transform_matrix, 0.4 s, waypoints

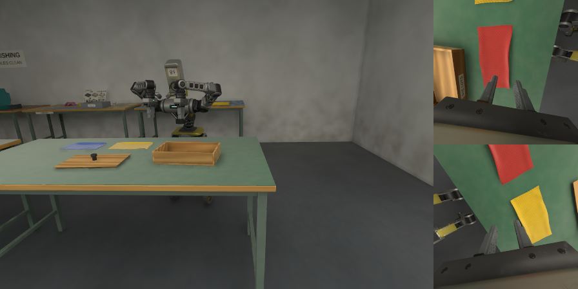R 505 0 982, 10 0 -100, 100 -1 10, 35. L 505 225 981, 10 0 -100, -100 1 -10, 35. Base. Camera 1908 876 1230, -92 -27 -28, -27 96 -3
right matrix: 0.009 0.995 0.095 0.505 1.000 -0.008 -0.002 0.000 -0.001 0.095 -0.995 0.982; gripper: 0.035
left matrix: -0.008 -0.995 0.099 0.505 -1.000 0.008 -0.001 0.225 0.001 -0.099 -0.995 0.981; gripper: 0.035
base: 0.000 0.000 0.000

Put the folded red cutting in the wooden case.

right matrix: 0.009 0.995 0.096 0.504 1.000 -0.009 -0.001 0.000 -0.001 0.096 -0.995 0.982
left matrix: -0.008 -0.995 0.099 0.505 -1.000 0.008 -0.001 0.225 0.000 -0.099 -0.995 0.981
base: 0.055 0.005 0.170
